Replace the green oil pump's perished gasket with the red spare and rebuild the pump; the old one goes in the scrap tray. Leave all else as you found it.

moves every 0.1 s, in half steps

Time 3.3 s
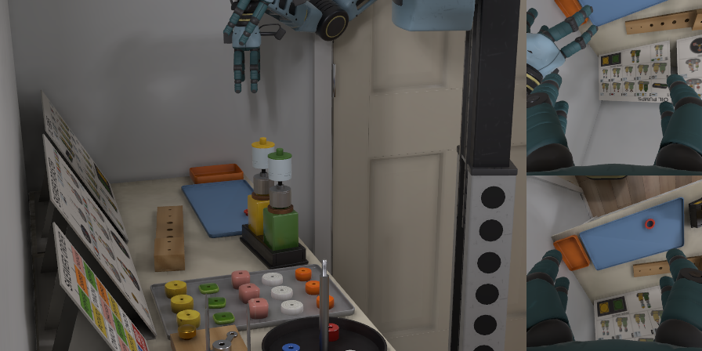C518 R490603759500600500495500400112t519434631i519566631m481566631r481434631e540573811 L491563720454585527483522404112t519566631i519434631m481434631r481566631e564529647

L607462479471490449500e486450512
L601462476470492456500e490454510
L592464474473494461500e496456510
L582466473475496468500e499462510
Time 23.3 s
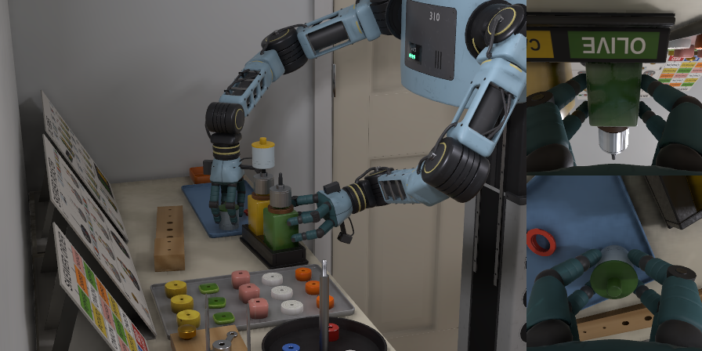C518 R479668709500600500476500403029t520478629i519523630m481524630r481477630e513587773 L511658665409523465536500407049t519532630i519467631m481467631r481532631e584616618

Rt499488501i500510500m500510500r500490500
Rt499491501
Rt500496501i500503500m500503500r500497500
Rt500500501i500501501m500501501r500499501
R503496500
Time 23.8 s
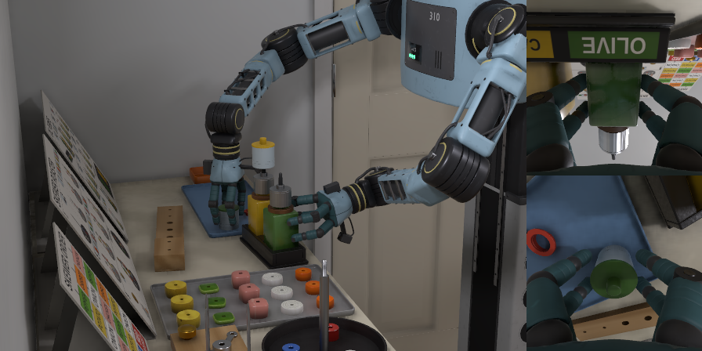C518 R479668709500600500476500403047t519468631i519532631m481532631r481469631e513587773 L511658665409523465536500407049t519532630i519467631m481467631r481532631e584616618

R503488500
R501472501
R501452501
R501428501
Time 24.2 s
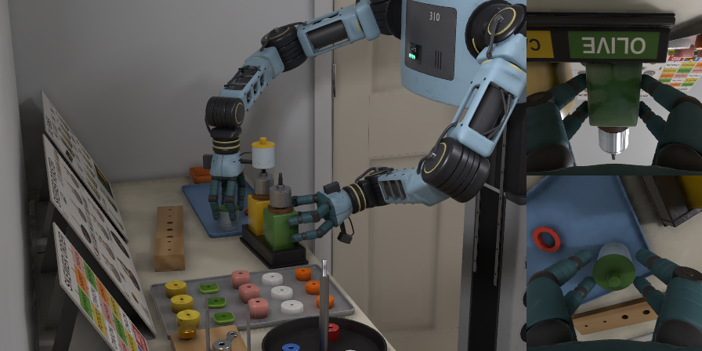C518 R479665710500600500476500403047t519469631i519532631m481532631r481468631e513586774 L511658665409523465536500407049t519532630i519467631m481467631r481532631e584616618

R503404500
R503382500e491452519
R501366499e489442517
R503356500
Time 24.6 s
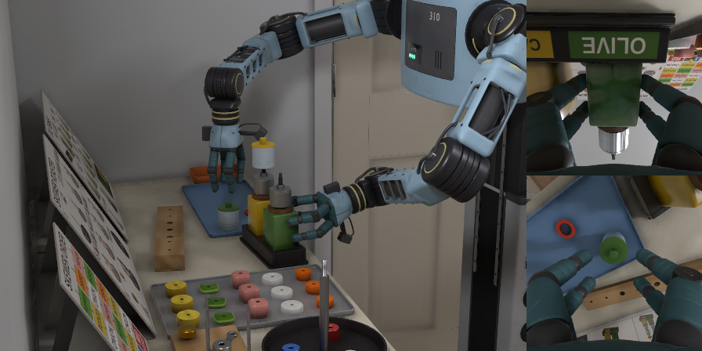C518 R479646709500600499476499403046t519469631i519532631m481532631r481468631e512580778 L511658665409522465536500407049t519532630i519467631m481467631r481532631e584616618

R503350500
R503346500
R504352498
R507362493
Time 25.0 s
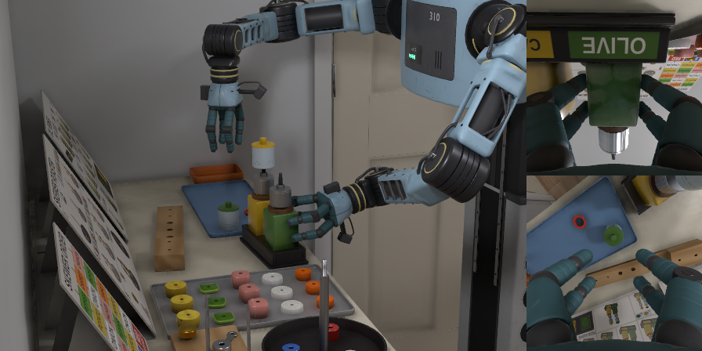C518 R479623709500600499476499403046t519469631i519532631m481532631r481468631e511571779 L511658665409522465536500407049t519532630i519467631m481467631r481532631e584616618

R516384477501518499500
R528412458501550499500
R539442438500588500500e484476450
R549468423500616500500
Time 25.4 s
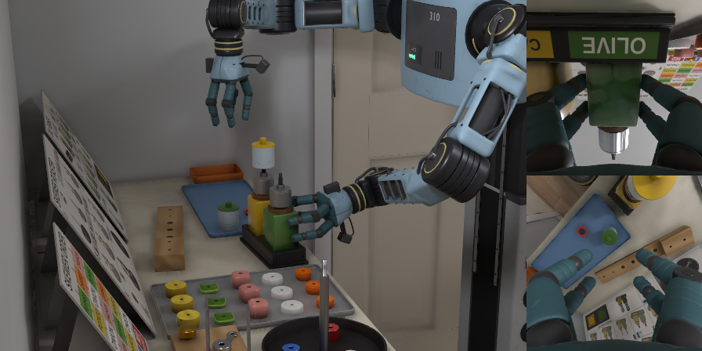C518 R482610703500600500451500413046t519469631i519532631m481532631r481468631e509566775 L511658665409523465536500407049t519532630i519467631m481467631r481532631e584616618

R552486417500634500500
R552494417500642500500
R549498420500646500500
R548498425499648499500e493500439
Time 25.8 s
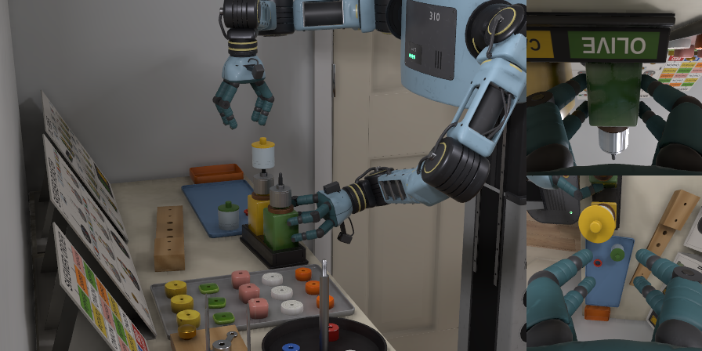C518 R489609692500600501408500460046t519469631i519532631m481532631r481468631e507566765 L511658665409523465536500407049t519532630i519467631m481467631r481532631e584616618

R548500427497648500500
R548498427499648501500
R549498423499648501500
R551498419500648500500
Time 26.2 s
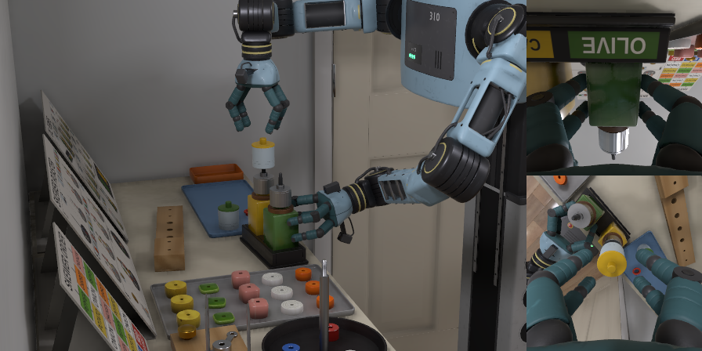C518 R497609679500600501411500545046t519469631i519532631m481532631r481468631e507566755 L511658665409523465536500407049t519532630i519467631m481467631r481532631e584616618

R552504417497646500500e507504422
R553512416499642501500e511506423
R548530427499618501500e512508432
R539550443499578501500 Le494498500
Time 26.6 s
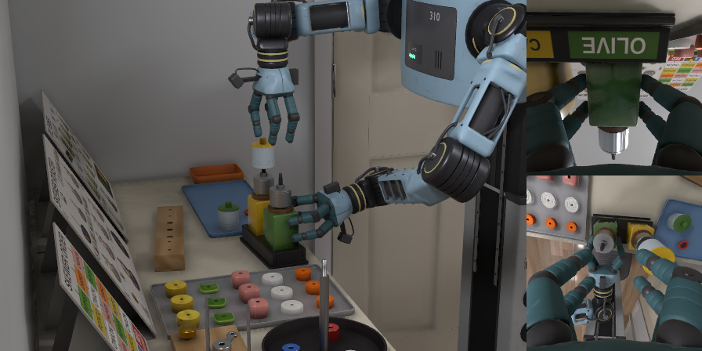C518 R505612667500600501462499592046t519469631i519532631m481532631r481468631e508567743 L511658665409522465536500407049t519532630i519467631m481467631r481532631e584615618

R526562464
R515560481497516500500
R507548493
hold
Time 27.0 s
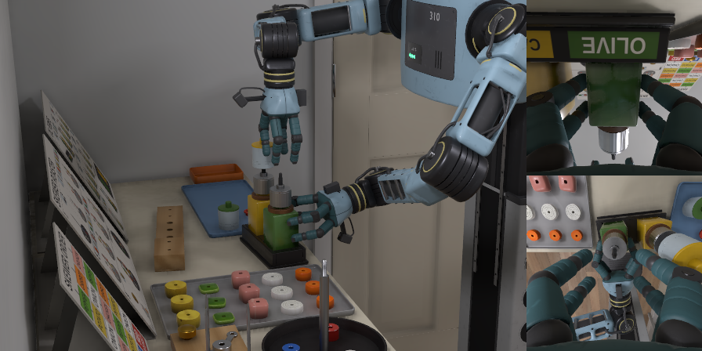C518 R507620663500600500473500596046t519469631i519532631m481532631r481468631e509570740 L511658665409523465536500407049t519532630i519467631m481467631r481532631e583615618

hold
R501504501500500500500
hold
hold
hold
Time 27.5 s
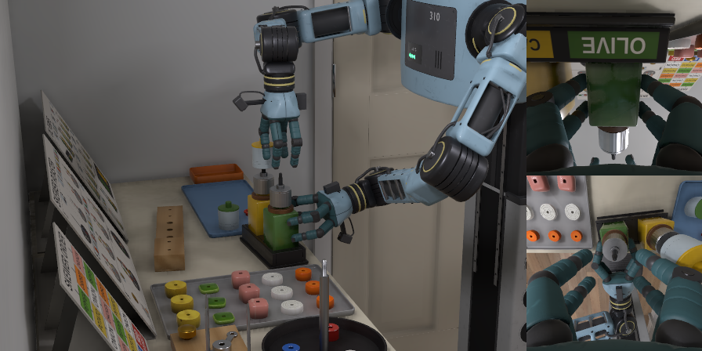C518 R507621663500600500473500596046t519469631i519532631m481532631r481468631e509571740 L511658665409523465536500407049t519532630i519467631m481467631r481532631e583615618

R501512501t500503499i500495499m500495499r500505499
R503528503t500514497i500479495m500479495r500521495
R502550504t500505500i500492499m500492499r500508499
R502566504t500516496i500477493m500477493r500523493
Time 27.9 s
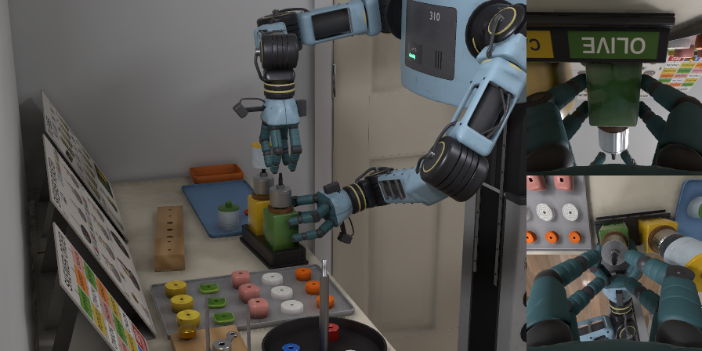C518 R507626664500600500473500596025t519477630i519519629m481519629r481481629e510572740 L511658665409523465536500407049t519532630i519467631m481467631r481532631e583615618

R502574504t500495501i500508502m500508502r500492502
R501574501
R501564501
R503552500
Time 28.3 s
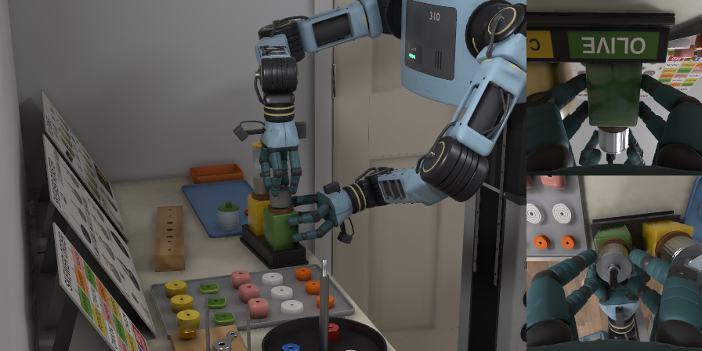C518 R507636664500600500473500596034t519474631i519525631m481525631r481476631e511578740 L511658665409523465536500407049t519532630i519467631m481467631r481532631e583615618

R501534501
Rm500501500
hold
hold
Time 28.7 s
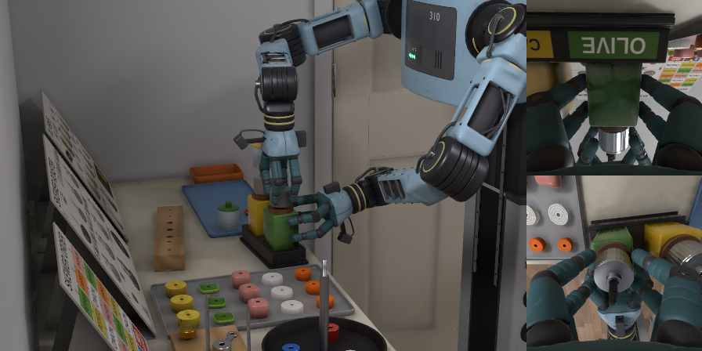C518 R507640664500600500473500596038t519473631i519527631m481527631r481473631e511580740 L511658665409523465536500407049t519532630i519467631m481467631r481532631e583615618

hold
Rt500505500i500494500m500494500r500506500
R503500500t500511500i500488500m500488500r500512500
Rt500511500
Rt500505499i500490497m500490497r500511497
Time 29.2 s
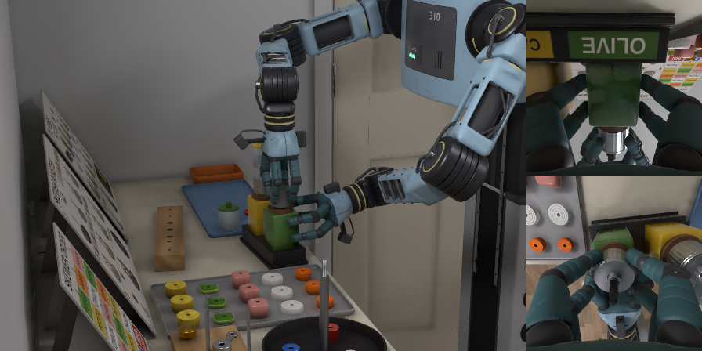C518 R507640664500600500473500596023t519481631i519520632m481520632r481480632e511580740 L511658665409523465536500407049t519532630i519467631m481467631r481532631e583615618

R503500500500494500500t500514493i500474487m500474487r500526487 Lt500475493r500460484
R501500501500488500500t500522488i500463478m500463478r500537478
R503498500500476500500t500517492i500471485m500471485r500530484
R503496500500462500500
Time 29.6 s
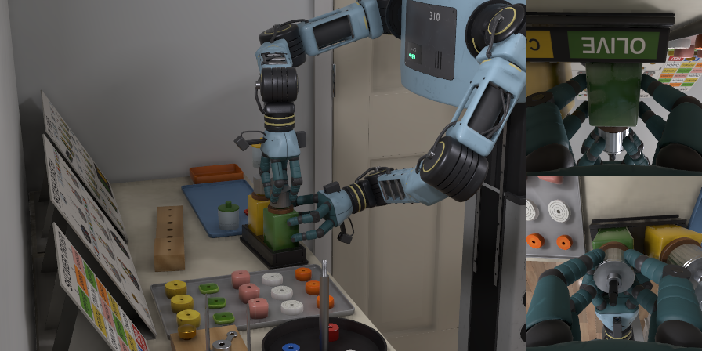C518 R507641664500600500466500594019t520483629i519518630m481517630r481482630e511580740 L511658665409523465536500407049t519532630i519467631m481467631r481532631e583615618

R503496500500430500500t499517492i500470483m500471484r500530483
R501496501500396500500t498519491i500466480m500468481r500534480e497486497
R501496501500370500500t498522489i500463476m500465478r500538476
R501496501500358500500t498523488i500461474m500463476r500539474
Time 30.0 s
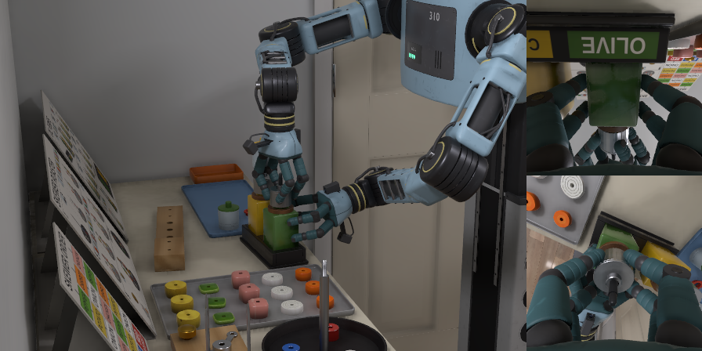C518 R507641664500600501424500565018t520483629i519517630m481517630r481483630e511579740 L511658665409523464537500407049t519532630i519467631m481467631r481532631e583615618

R503496500500354500500t498521489i500464477m500466478r500536477
R503496500500352500500t498522489i500463476m500465477r500537476e497484500
R503496500500352500500t498523488i500462474m500463475r500538474
R501496501500352500500
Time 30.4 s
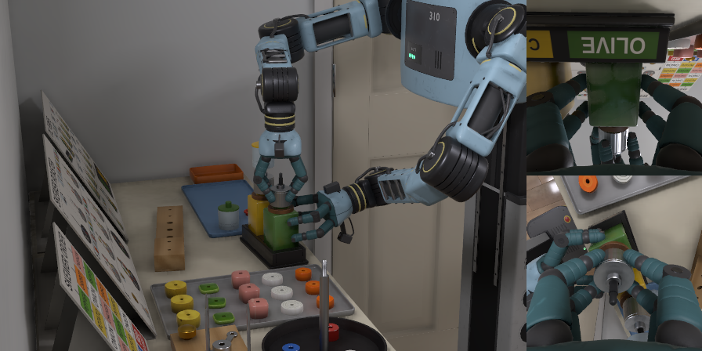C518 R507641664500600501400500493018t520483629i519517630m481517630r481483630e510577739 L511658665409523465536500407049t519532630i519467631m481467631r481532631e583615618

R501496501499352499500
R501496501500352500500e497484500
R501496501500352500500
R503496500500352500500
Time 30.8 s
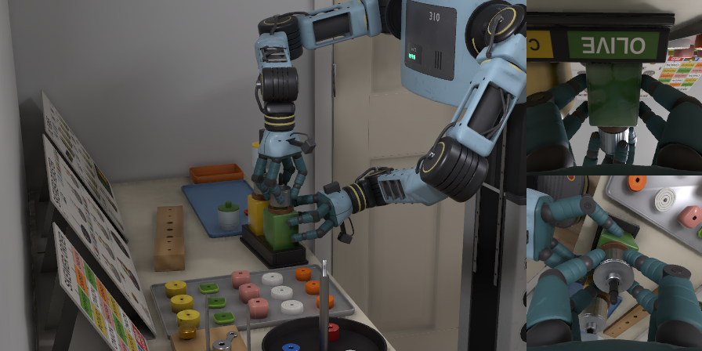C518 R507641664500600500427500432018t520483629i519517630m481517630r481483630e510575739 L511658665409523465536500407049t519532630i519467631m481467631r481532631e583615618

R503496500500352500500
R503496503500352500500
R503496503500352500500e499490499
R503496503500354500500
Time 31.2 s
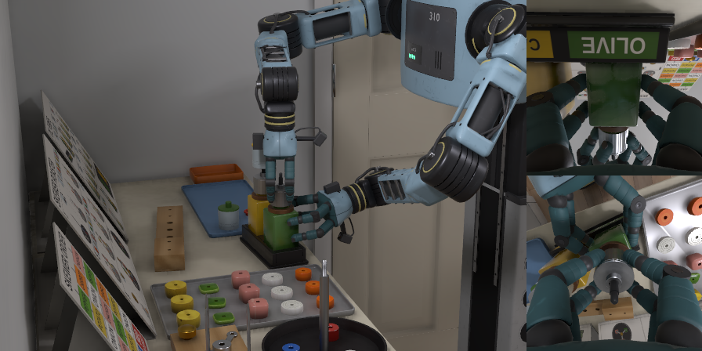C518 R507640664500600500497500400018t520483629i519517630m481517630r481483630e510574739 L511658665409523465536500407049t519532630i519467631m481467631r481532631e583615618

R501496501501354501500
R501496501501354501500
R501496501501352501500e500490494
R501496501500358500500
